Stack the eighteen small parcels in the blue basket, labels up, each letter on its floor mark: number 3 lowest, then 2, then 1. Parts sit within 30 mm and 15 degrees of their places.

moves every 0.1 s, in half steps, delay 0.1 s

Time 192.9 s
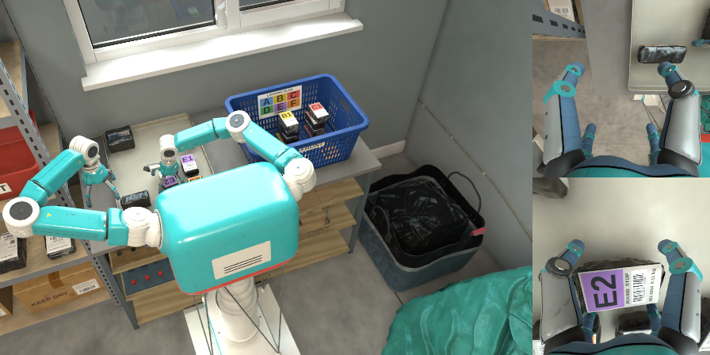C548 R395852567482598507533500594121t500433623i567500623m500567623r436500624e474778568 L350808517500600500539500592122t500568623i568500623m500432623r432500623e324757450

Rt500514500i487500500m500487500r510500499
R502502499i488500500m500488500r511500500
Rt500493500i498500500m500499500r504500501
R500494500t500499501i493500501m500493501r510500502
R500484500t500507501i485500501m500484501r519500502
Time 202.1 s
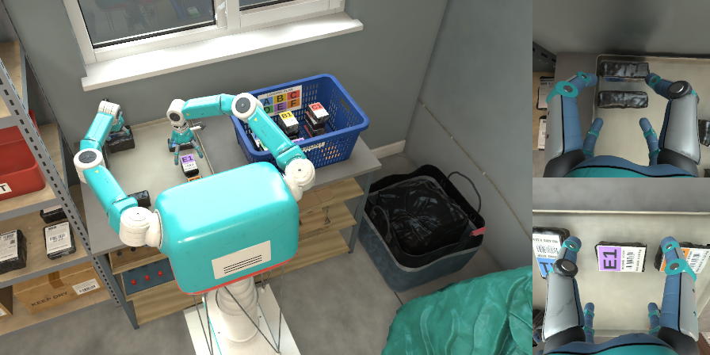C548 R414830588500600500461500408126t500427623i572500623m500572623r427500623e482758570 L336824618479585549541462583086t500550623i549500623m500451623r451500623e349778519

hold
hold
R504496498
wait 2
R499500498 L501498497m500499500
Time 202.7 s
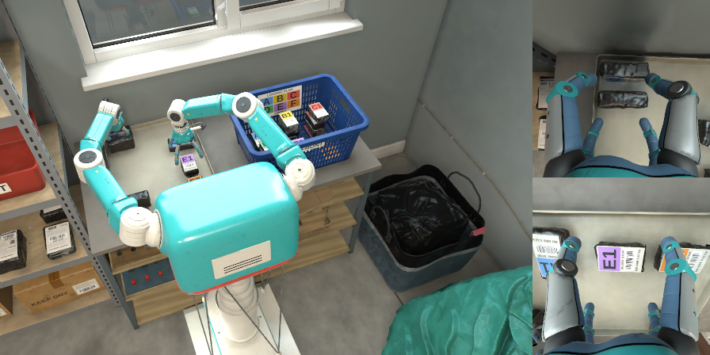C548 R414830587500600500461500408126t500427623i572500623m500572623r427500623e482758570 L336824618479585549541462583086t500550623i549500623m500451623r451500623e349778519

R499512498 L502510499t500507500i507500500m500493500r493500500
R499528498500502500500 L501528502
R499550498500504500500 L504552503m500494500
R497568499 L505568504r497500500
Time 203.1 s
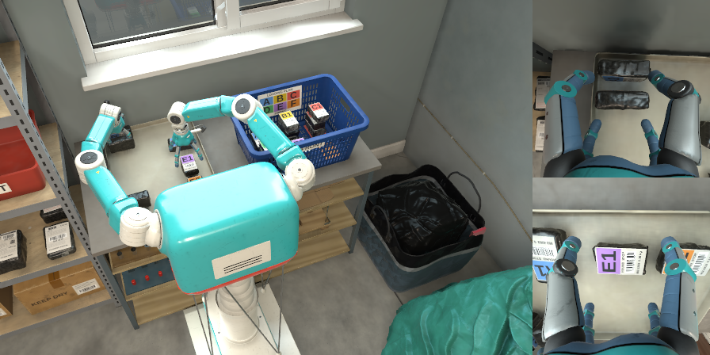C548 R413837587500600500459500409126t500427623i572500623m500572623r427500623e481761570 L336831618479585549541462583098t500556623i555500623m500445623r445500623e349781519

R497568499500502500500 L504568503
R499556498501502502500 L503558501
R501538497 L504538498
R501522497 L502520499
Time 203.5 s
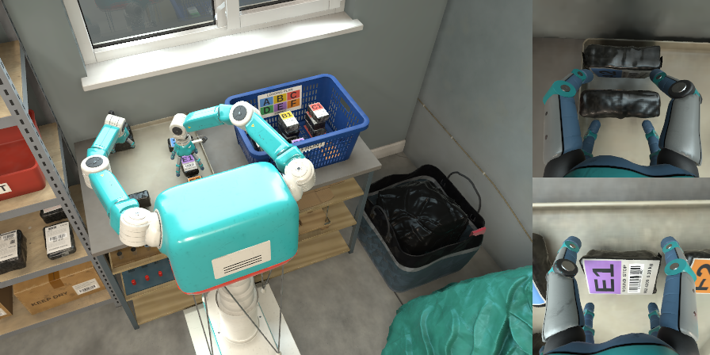C548 R413849587500600500458500409126t500427623i572500623m500572623r427500623e479769571 L337844619479585549541462583100t500557623i556500623m500444623r444500623e351788521

R499508498 L502508499
hold
hold
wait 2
R502498499t500505500i496500500m500496500r505500500 Lt500494500i496500500m500504500r504500500
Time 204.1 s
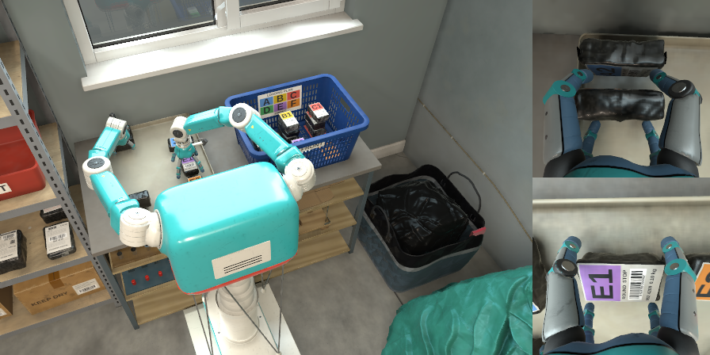C548 R413851587500600500458500409126t500427623i572500623m500572623r427500623e479770571 L337845619479585549541462583100t500557623i556500623m500444623r444500623e352789521

Rt500512500i488500500m500488500r512500500 L499498498t500486500i488500500m500512500r512500500
Rt500512500m500488500 Lm500512500
R499498498t500510500i489500500m500489500r510500499 Li488500500m500512500r512500500
Rt500507500i489500500m500489500r510500500 Li488500500m500512500r512500500
R501498497t500506500i490500500m500490500r510500500 Lt500510500i488500500m500512500r499500500
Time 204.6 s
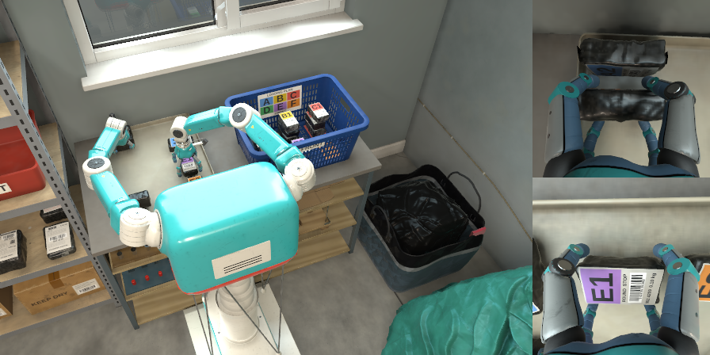C548 R413851587500600500458500409105t500441623i559500623m500559623r441500623e479770571 L337846619479585549541462583075t500544623i544500623m500456623r454500623e352789521

Rt500505500i501500500m500501500r499500500 Lt500505500i497500500m500503500r503500500
Rt500498501i494500501m500494501r506500501 Lt500498499i491500498m500510498r510500498
R502490499t500504502i484500501m500484501r515500501 Lt500488499i484500496m500517496r519500496
R502482499t500510502i476500499m500475499r524500499 Lt500487499i481500495m500519495r519500496
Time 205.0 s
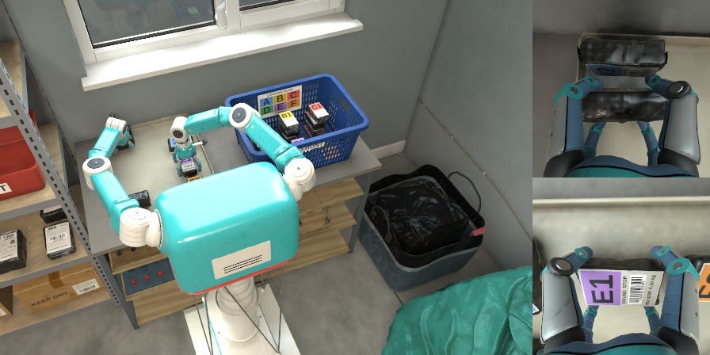C548 R413851587500600500458500409101t500442624i557500624m500556624r443500624e479770571 L337846619479585549541462583073t500547623i539500623m500461623r461500623e352789521

R504462500t500512501m500478499r521500499 L502492499
R511442499r519500499 L502484499498502501500t500494499r511500497
R528422501 L507466496498504501500i483500496
R547410505 L518448491499510498500
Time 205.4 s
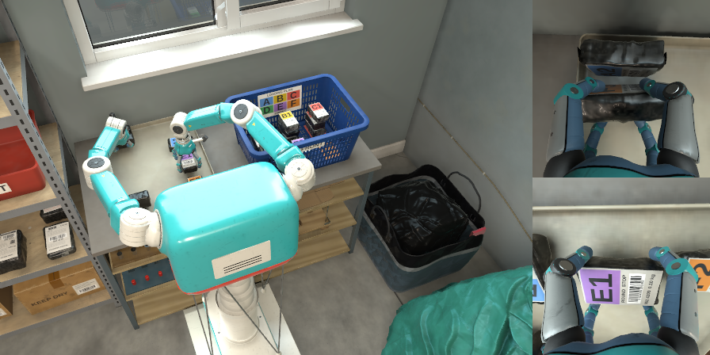C548 R415842588500600500458500409098t500443624i556500624m500554624r446500624e483762572 L337844619479585548542463583063t500541623i537500622m500465623r466500622e351787521

R565400507 L540440481495526496500
R573396507 L565444473491542491500m501514496
R579396509 L591454462492558489500m501514496
R581396508 L609466454496570484500m501514496
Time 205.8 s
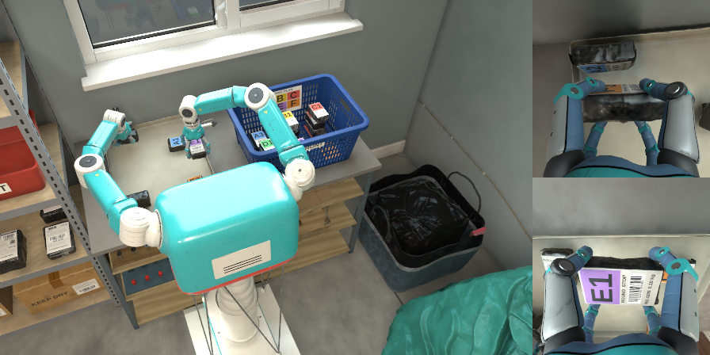C548 R429821590499600500458500409098t500443624i556500624m500554624r446500624e500745575 L348833615495588547559464573063t500541622i537500622m500465623r466500622e345782516

R580396506 L616476451501576481500i483499496m501514496r510499498
R581398508e578444486 L619484451509578482500i483499496m501514496r510499498
R587408511 L621488451517578480500i483499496m502514496r510499498
R596422511i478499499m501479499r519499499 L621492451523574479500i483499496m502514496r510499498
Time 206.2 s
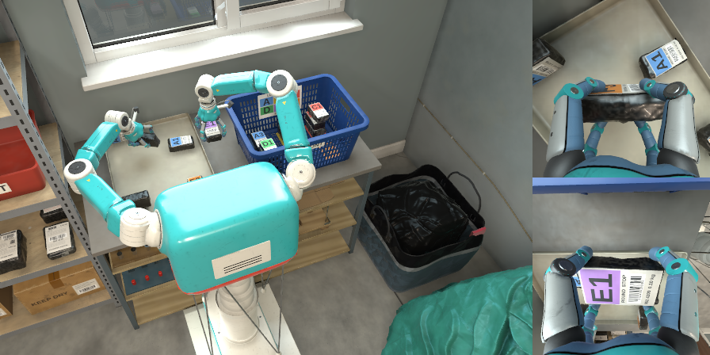C548 R447799592499600501458500409098t500443624i556500624m500554624r446500624e519733572 L375829604532585543584454529063t500541622i537500622m500465623r467500622e340786510

R608446512i478499499m501479499r519499499 L619500451529570478500i483499496m502514496r510499497
R617468513499500498500i478498499m501479499r519498499 L617512452534566475500i483499496m502514496r510499497
R622488513i478498499m502479499r519498499 L606526456537558476500i483499496m502514496r510499497
R622506513i478498499m502479499r519498499 L592534464536548479500i483499496m502514496r510499497
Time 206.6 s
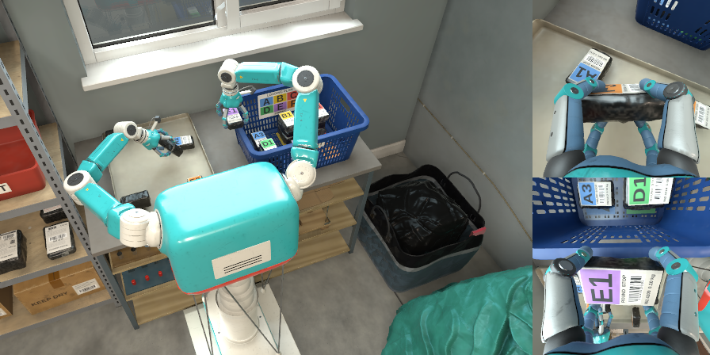C548 R471789595500600500458500409098t500443624i556500624m500554624r446500624e542731569 L401830594565567535576440474063t500541622i537500622m500465623r467500622e340800507

R620526514i478498499m502479499r519498499 L568530474528532485500i483499496m503514496r510499497
R617542513i478498499m502479499r519498499e594530478 L543522482520518490500i483499496m503514496r510499497
R613552513i478498499m502479499r519498499e586534475 L520510490511510494500i483498496m503514496r510498497
R610558512i478498499m502479499r519498499e581540474 Li483498496m503514496r510498497
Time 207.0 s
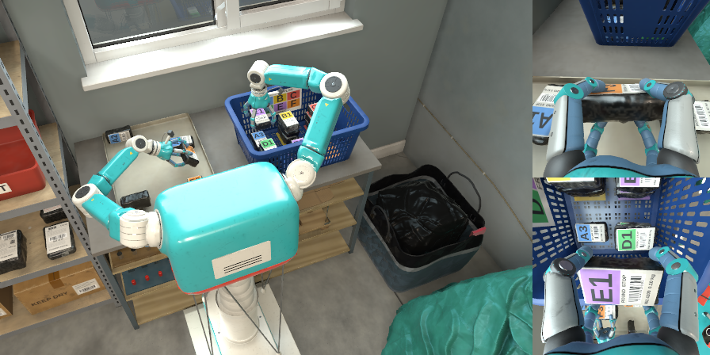C548 R497797599500600500458500409098t500443624i556500624m500554624r446500624e564738564 L414836589579554531561440448063t500541622i537500622m500465623r467500622e343811506

R610564512i478498499m502479499r519498499e576544469 Li483498496m503514496r510498497
R608564512i478498499m502479499r519497499 Li483498496m504514496r510498497
R600558511499498498500i478497499m502479499r519497499 Li483498496m504514496r510498497
R591550509i478497499m503479499r519497499 Li483498496m504515496r510498497
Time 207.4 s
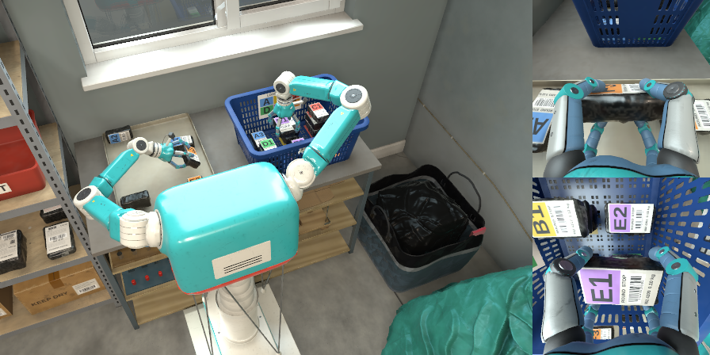C548 R520811602500600500459500409098t500443624i556500624m500554624r446500624e579747557 L414837589579553530561440447063t500541622i537500622m500465623r467500622e343811506

R566536506i478497499m503479499r519497499 Li483498496m504515496r510498497
R542522503i478497499m503479499r519497499 Li483498496m504515496r510498497
R521508501i478497499m503479499r519497499 Li482498496m504515496r509498498
Ri478497499m503479499r519497499 Li482498496m504515496r509498498
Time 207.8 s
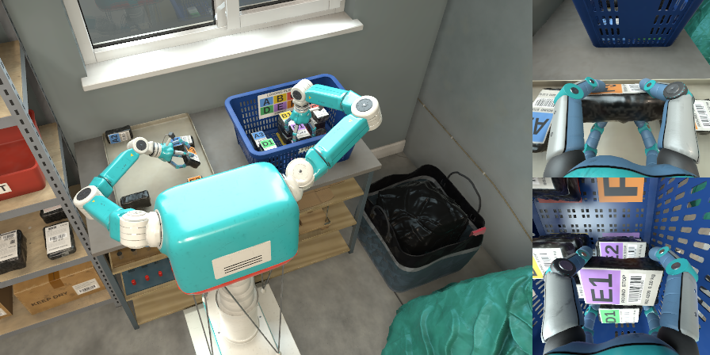C548 R533819603500600500459500409098t500443624i556500624m500554624r446500624e584751553 L414836589579553530561440447062t500541622i537500622m500465623r467500622e343811506

Ri477497499m503479499r519497499 Li482498496m504515496r509498498
Ri477497499m503479499r519497499 Li482498495m504515495r509498497
Ri477497499m503479499r519497499 Li482498495m504515495r509498497
Ri477497499m503480499r518497499 Li482498495m504515495r509498497
R502506499501500502500i477497499m503480499r518497499 L502504499i483498496m504515496r509498498
R504522500i477497499m503480499r518497499 L504516498i483498496m504515496r509498498
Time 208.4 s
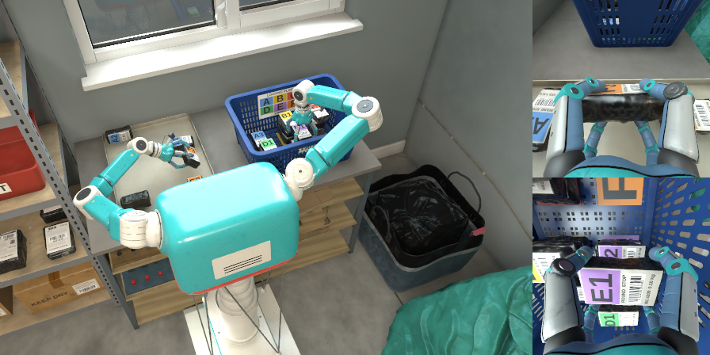C548 R533819603500600500459500409098t500443624i556500624m500554624r446500624e585752553 L414837589579553530561440447062t500541622i537500622m500465623r466500622e343811506

R506538499502498504500i477497499m503480499r518497499 L504528498499498498500i483498496m505515496r509498498
R506550499i477496499m503480499r518496499 L502534499t500497500i482498495m505515495r509498497
R506544499502500504500i477496499m503480499r518496499 L501532497i482498495m505515495r509498497
R502526499i477496499m503480499r518496499 L501520497i482498496m505515496r509497498
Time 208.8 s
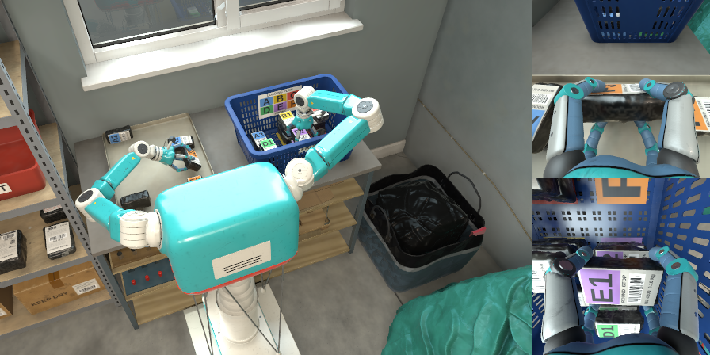C548 R534828604498600501460500408098t500443624i556500624m500554624r446500624e585754554 L415844589579553531561440448063t500541623i537500622m500465623r466500622e345815505

R501508497i477496499m503480499r518496499 L501506497i483498496m505515495r508497498
R501500497i477496499m503480499r518496499 L499500498i483497496m505515495r508497498
Rt501511500i477496499m504480499r518496499 Li483497496m505515496r508497498
Rt501511500i477496499m504480499r518496499 Li483497496m505515496r508497498
